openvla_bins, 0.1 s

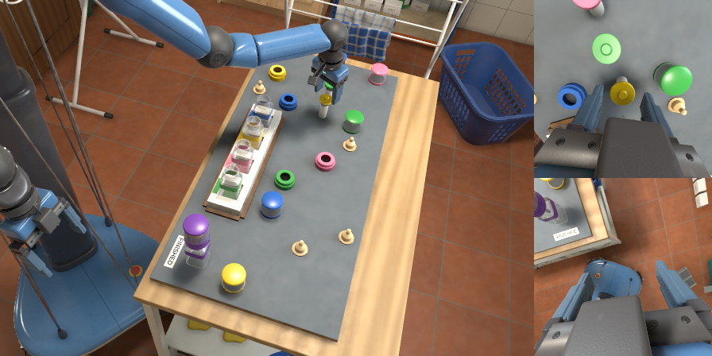R -395 135 953, 23 68 69, -39 72 -57, 94. L 177 -250 1460, 4 52 86, 69 60 -39, 58. Base. Camera 1950, 7 -60 -80

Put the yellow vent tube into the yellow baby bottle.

128 128 128 128 128 128 255 128 130 131 128 128 128 156 128 128 128
